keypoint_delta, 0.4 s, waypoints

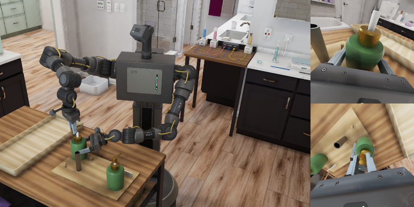R -395 881 1309, 5 100 3, -64 1 77, 23. L -384 1006 1328, -94 26 -21, -22 0 98, 86. Base. Camera 1078, 2 48 88, 100 -4 0

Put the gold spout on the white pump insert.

R511503517485500520515500485 L500500500502500489498501509 B500500500
